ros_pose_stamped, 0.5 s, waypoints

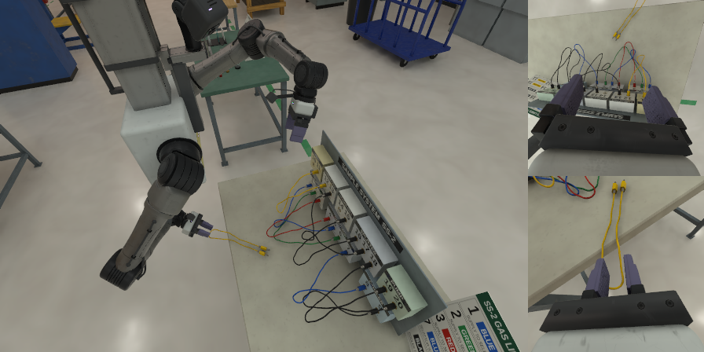R 20 -136 45, 77 -42 -47, -48 -88 0, 26. L 401 -165 524, -34 -21 -92, 17 94 -28, 94. Base. Camera 175 -768 1033, 13 66 -74, 96 -26 -6
right_pose: {position: {x: 0.0201, y: -0.1357, z: 0.0455}, orientation: {x: 0.832, y: -0.211, z: 0.498, w: 0.127}}
right_gripper: {position: 0.0260}
left_pose: {position: {x: 0.4010, y: -0.1651, z: 0.5239}, orientation: {x: -0.109, y: -0.973, z: 0.127, w: 0.161}}
left_gripper: {position: 0.0940}
base: {forward: 0.0000, left: 0.0000, turn_left: 0.000}

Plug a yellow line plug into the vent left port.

right_pose: {position: {x: 0.1018, y: -0.1782, z: 0.0655}, orientation: {x: 0.806, y: -0.290, z: 0.485, w: 0.177}}
right_gripper: {position: 0.0200}
left_pose: {position: {x: 0.4017, y: -0.1663, z: 0.5250}, orientation: {x: -0.109, y: -0.973, z: 0.127, w: 0.161}}
base: {forward: -0.0005, left: 0.0000, turn_left: 0.000}
